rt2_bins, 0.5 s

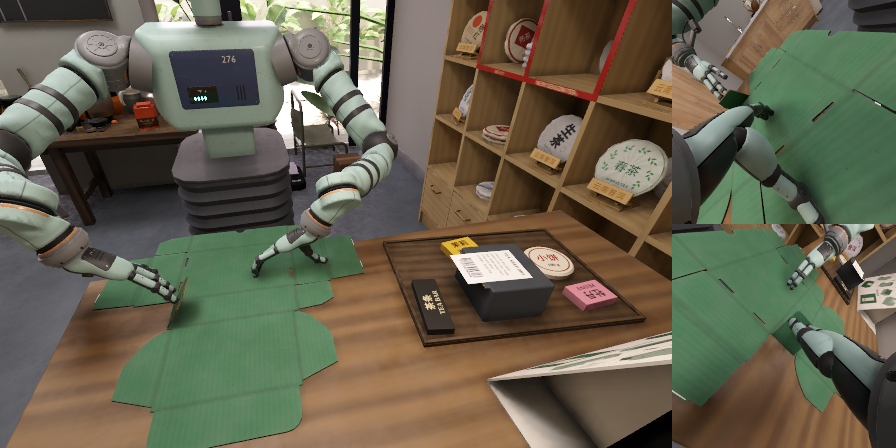R 521 -192 912, -1 -21 -98, 8 97 -21, 25, tips 46 87 63, 22 120 81, 4 128 86. L 452 106 856, 1 -1 -100, -2 100 -1, 81, tips 13 32 88, 18 -111 89, 4 -113 89. Base. Camera 1007 64 1336, -81 20 -55, 24 97 0

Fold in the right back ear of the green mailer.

0 128 149 109 102 131 129 176 128 128 128 128 128 128 127 129 127 128 128 128 128 128 128 0 128 127 129 128 128 128 128 130 129 128 128 128
